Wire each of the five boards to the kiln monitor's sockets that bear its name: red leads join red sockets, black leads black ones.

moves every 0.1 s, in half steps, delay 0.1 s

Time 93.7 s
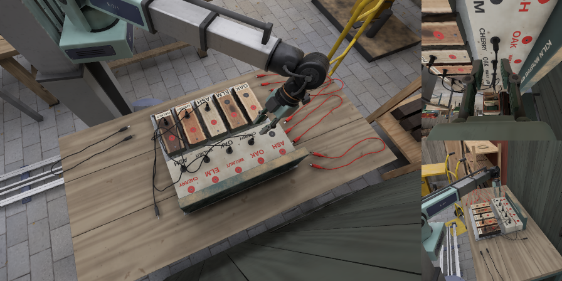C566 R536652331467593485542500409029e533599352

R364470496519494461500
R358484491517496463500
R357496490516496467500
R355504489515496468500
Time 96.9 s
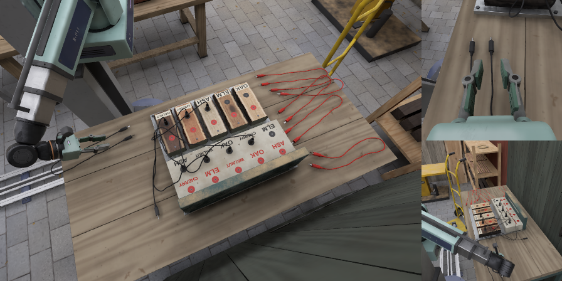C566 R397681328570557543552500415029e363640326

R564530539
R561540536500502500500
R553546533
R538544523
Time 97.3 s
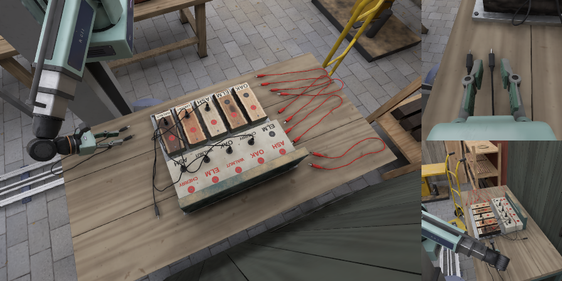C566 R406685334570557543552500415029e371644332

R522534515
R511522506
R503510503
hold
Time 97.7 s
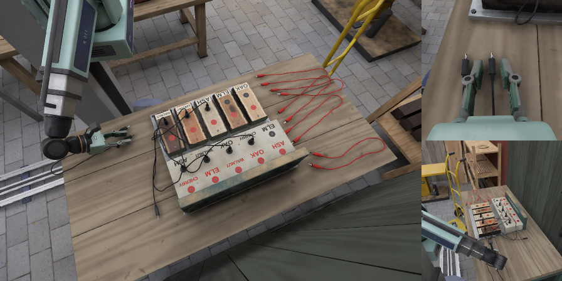C566 R411691337570557542552500414029e375649335

hold
hold
R500500500500500500470
hold
hold
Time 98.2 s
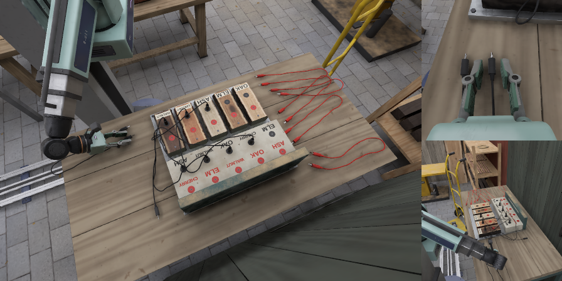C566 R411691337570557542552500414029e375649336

hold
hold
hold
R501488498498500506500
R501468498493500512500
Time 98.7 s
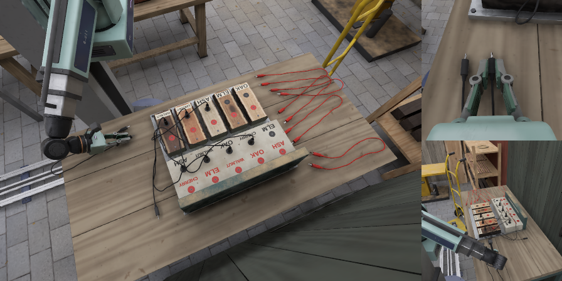C566 R411691337570557542552500414011e375649336

R509436495488500521500
R520402491481500531500
R537382486478498536500
R557376484477500538500
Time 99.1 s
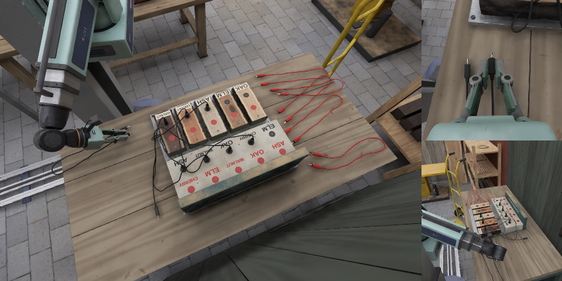C566 R413681336562569538552500415011e379638337

R576382482480500535500
R593390483479500532500
R605400484482500529500
R617410486483500527500
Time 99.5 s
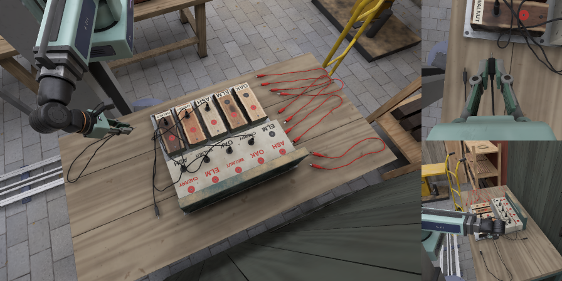C566 R423664333548582530552501415011e395614341

R625420488484500526500
R631428490484500523500
R634436493485500522500
R637442495487500520500
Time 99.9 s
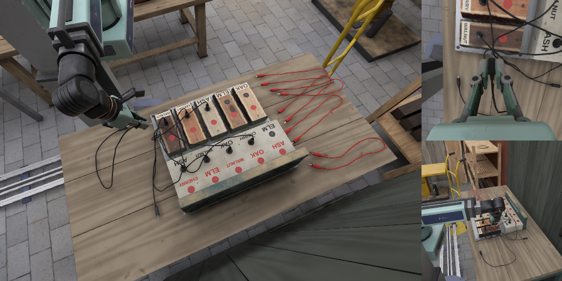C566 R445649331533592521553501415011e416600343

R640448495487500520500
R642454496487500520500
R643458497487500520500
R644464500487500520500
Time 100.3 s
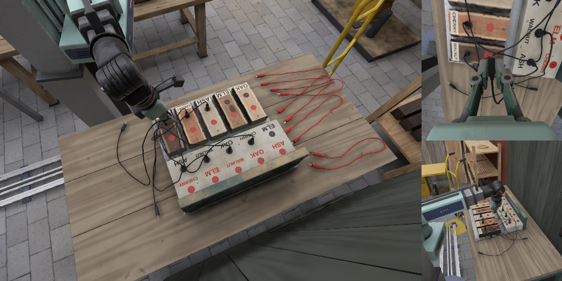C566 R467641331521597513553500415011e440590345

R645468501488500521500
R647474503488500521500
R648478501488498521500
R650484502487498520500
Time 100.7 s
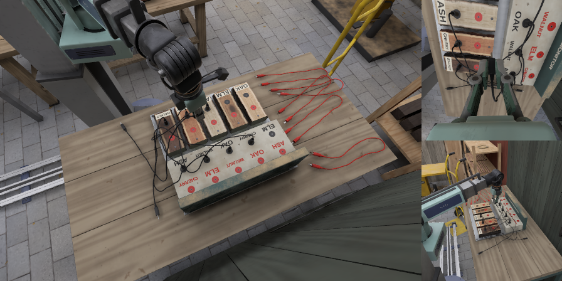C566 R487636331511599507553501415011e466584346

R648490504485498522500
R648496504485500522500
R647504505484500523500
R647512505484500526500
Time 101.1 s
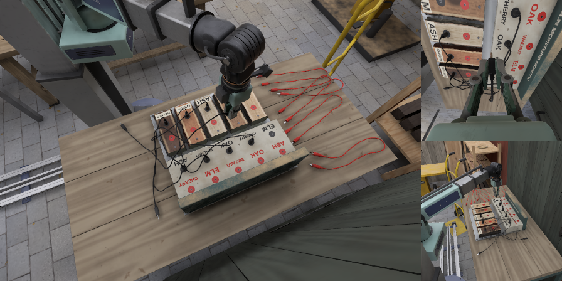C566 R511634332498600499553500415011e493581348

R645524508483500527500
R642536509482498529500
R633554510479498532500
R621576510476498537500
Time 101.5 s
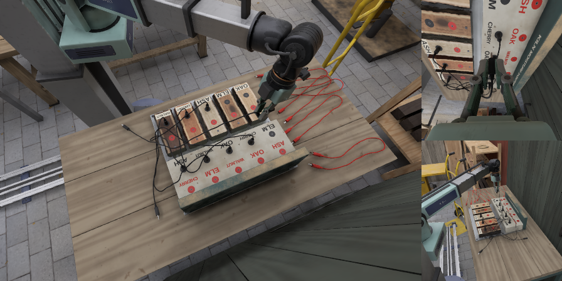C566 R537638333481598489553500415011e523584352

R599598511476500540500
R574618510475498541500
R547618509477498538500
R528600507482498529500
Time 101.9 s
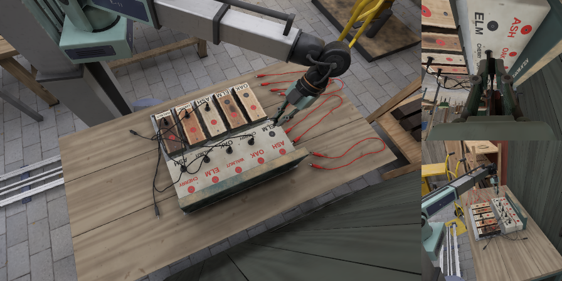C566 R553654335461589476554501416011e550600359

R513568506488500518500
R505536504
R502516501
R500506500499500502500
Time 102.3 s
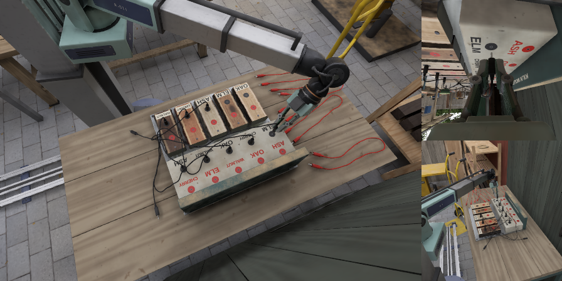C566 R555664336452582469554500416011e560616363

hold
hold
R500506500
R500514497
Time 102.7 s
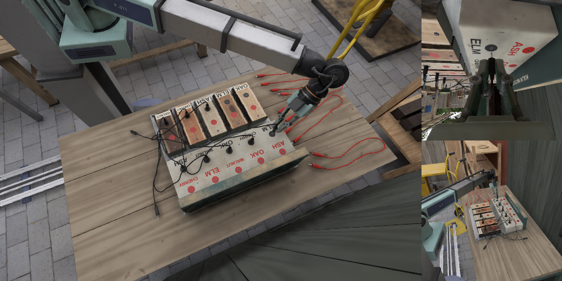C566 R555665336452582469554500416011e560617364

R500522497
R501530498
R500534500
R503538500
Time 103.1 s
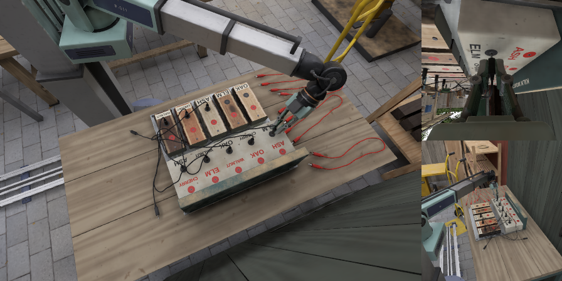C566 R555668336451582469554500416011e560620363

R501534498
R501524498
R501516498
R501502498
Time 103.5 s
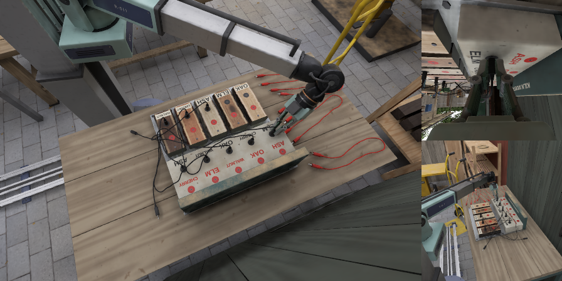C566 R555671336451581468554500416011e561623364

R501498498
hold
hold
R501498498500500497518
hold
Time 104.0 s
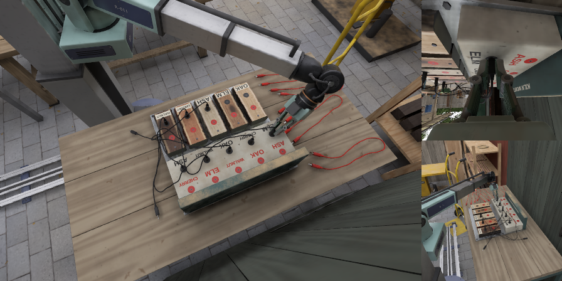C566 R555671336451582469554500416011e560622363

hold
R500498500500500500500
R502496501
R509478508503500497500
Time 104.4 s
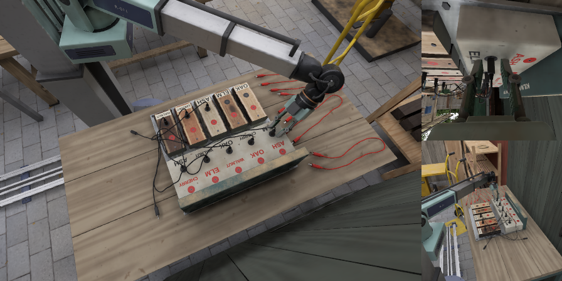C566 R555671336452582469554500416029e560622363

R520454516506500489500
R524420524513500480500
R516396528519500469500
R484392526523500462500
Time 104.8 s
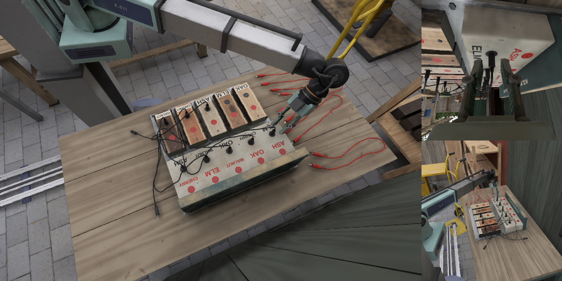C566 R558665338456585472554500416029e560615364

R449400518525500459500
R410422507525500459500
R386444498524500460500
R368464492522500464500
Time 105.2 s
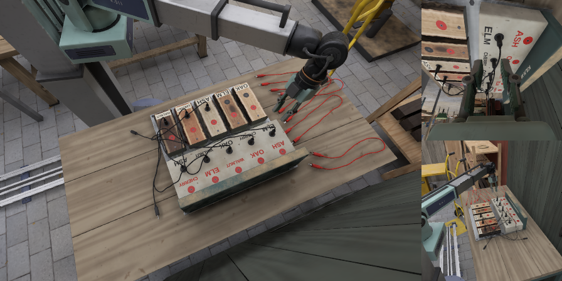C566 R552649341475595484554500416029e544596361

R361478488521502468500
R356488487518502471500
R355496486517500473500
R355502486516500474500
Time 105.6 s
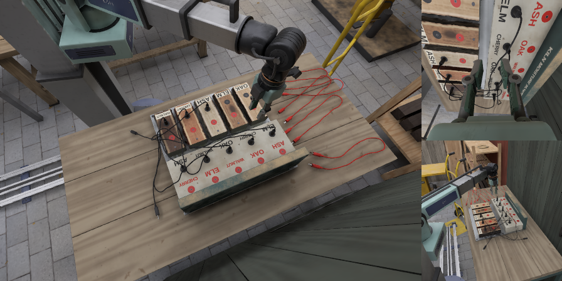C566 R530644339493600496553500415029e513590355

R354506487514500476500
R355508489513500477500
R355512489513500477500
R354514490513500480500
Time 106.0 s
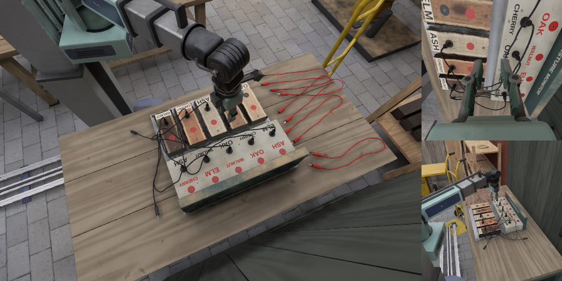C566 R507644336508600505553500416029e484590351

R355516492513500480500
R356520494513500480500
R356522497512502479500
R356524497512502479500
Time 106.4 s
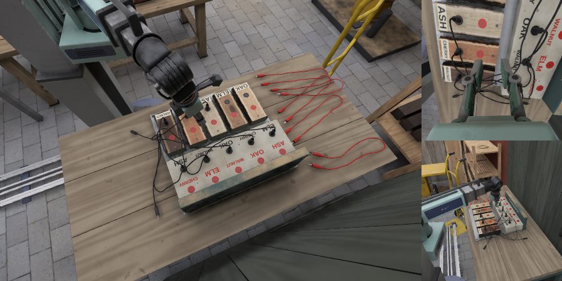C566 R487646335518598512553500416029e458594347

R355526499512500479500
R356528500513500480500
R357532503512500482500
R358534504512500482500
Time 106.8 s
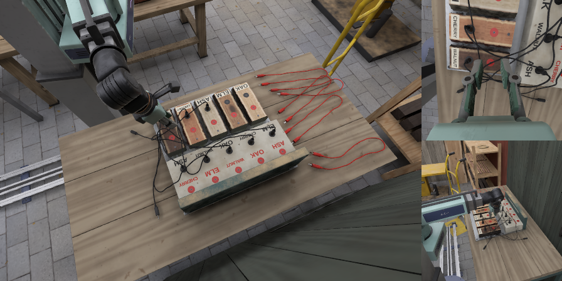C566 R463650334530594518553500415029e432599346

R358536507513500480500
R360540508513500480500
R362544509512500479500
R363548513513500477500
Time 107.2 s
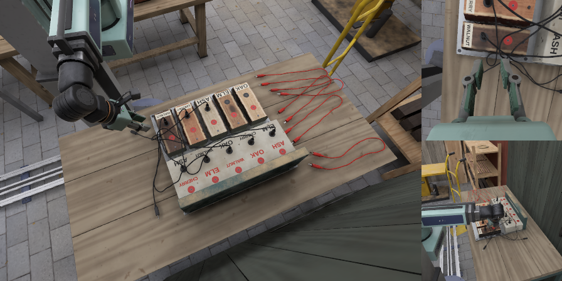C566 R437657334542587526553500415029e409607344

R364550516513500477500
R367556519516500477500
R370562518517500475500
R376570521518500471500
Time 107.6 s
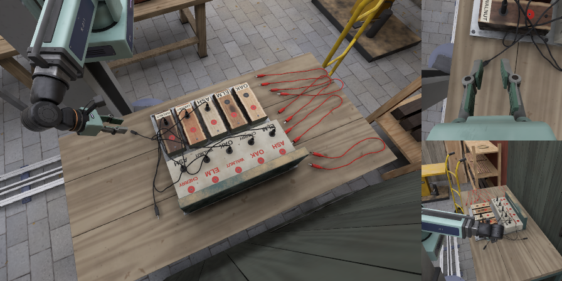C566 R415665336553578532553499415029e386617343

R387576519521500468500
R415570516519500469500
R446558510517500475500
R472536506510498485500
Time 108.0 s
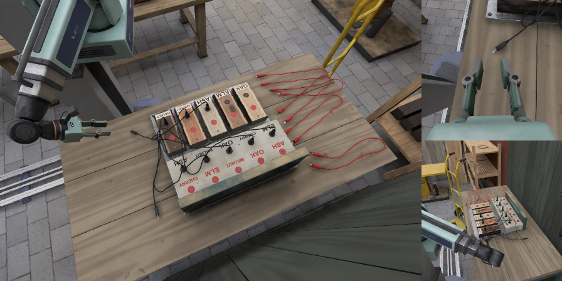C566 R399674339564566539552499415029e365633340

hold
hold
hold
R500502500502500501500
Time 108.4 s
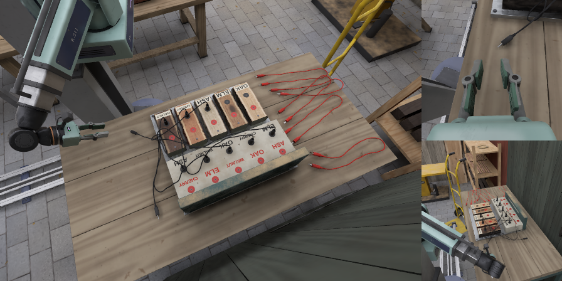C566 R394680340570557543552499415029e361640338

hold
hold
R500492497498494506500
R499484494493488512500
R496482489488478518500
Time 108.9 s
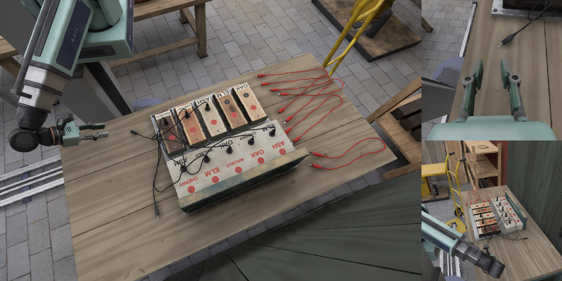C566 R393680340569558543553500415029e361639338

R493486484482472522500
R489492476481464523500
R484500472480462522500
R484504469481458521500
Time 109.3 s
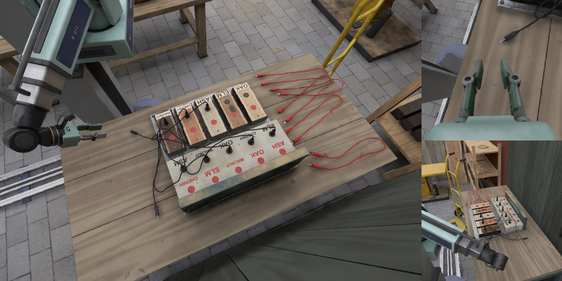C566 R392678337556569547564500423029e366632334

R482506468482456516500
R482504468483454515500
R482504468486454512500
R484502469488452508500
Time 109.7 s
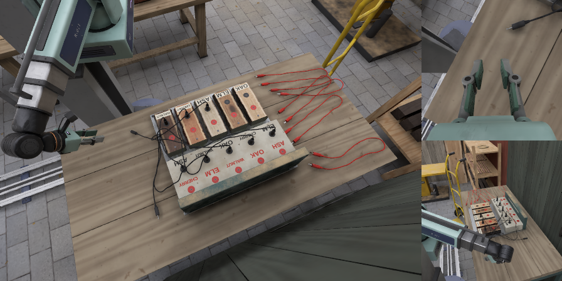C566 R390678332537578550581500441029e373629328

R484500469489450507500
R484498472492450504500
R486498473493450502500
R489496476496450502500
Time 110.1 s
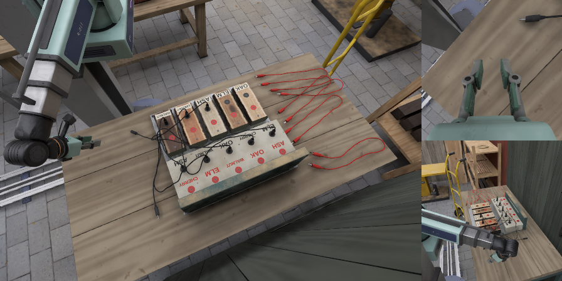C566 R387679327519583552594500465029e379627322

R490496477497450500500
R492494478500450500500
R491492480500450500500
R494492482502450501500
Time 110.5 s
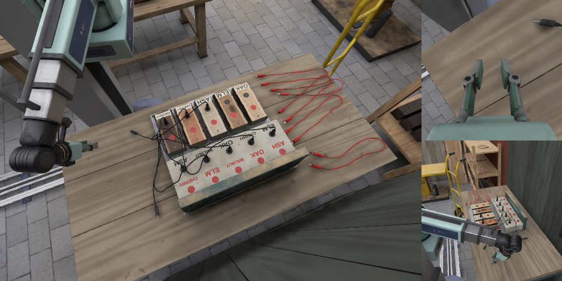C566 R385678323504584554600500492029e384626317

R495492483502450501500
R497492485504448501500
R497492485504448501500
R498492486504450501500
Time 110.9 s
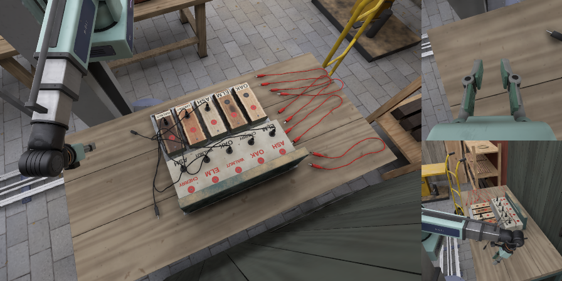C566 R385677321491584554599500517029e391625315

R500494487504450501500
R500494490506450502500
R502494491505450504500
R501496493505450504500
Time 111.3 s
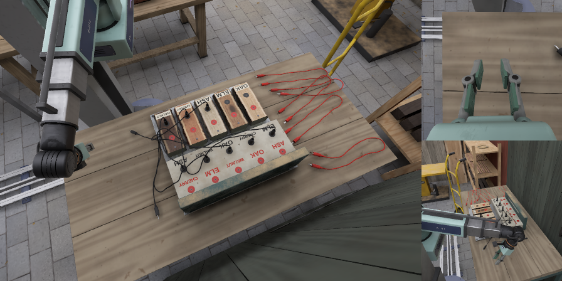C566 R384676319473582551588500547029e398625314

R502496494505450504500
R501498496505450504500
R503498497503450503500
R503498500502458504500
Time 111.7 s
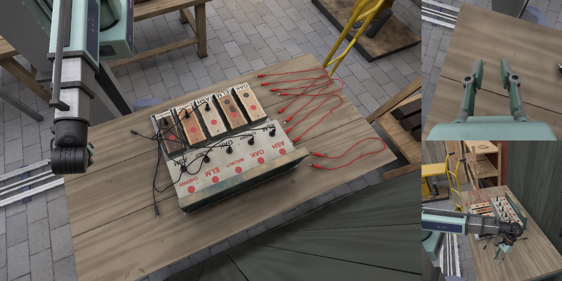C566 R385675318460580544574500567029e405625317

R502498501500466503500
R502500501502478501500
R500500500
R500500500500496500500
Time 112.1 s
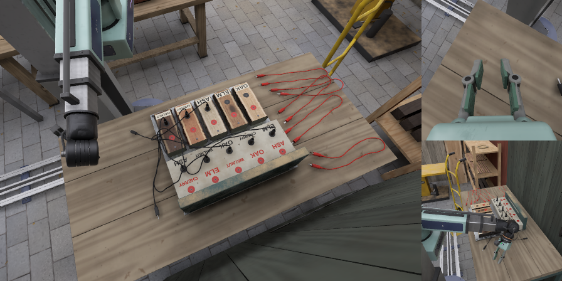C566 R385675318449579534556500583029e410625322

hold
hold
hold
B507502500
B520505500
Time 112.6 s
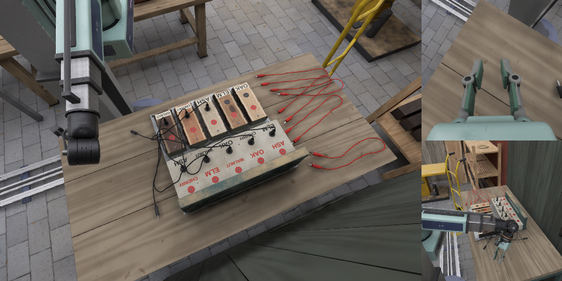C566 R385675318448579533555500584029e410625323

B534509500
B546513500
B554515500
B558515500
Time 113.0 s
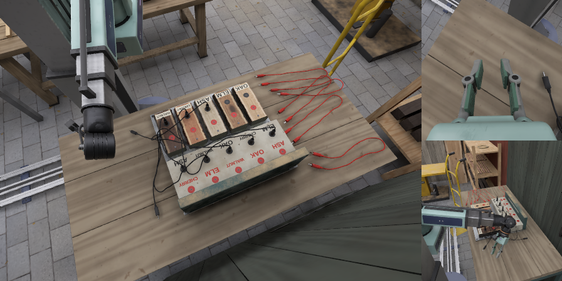C566 R397675323449579534555500584029e422625328

B557515500
B552514500
B544512500
B534509500
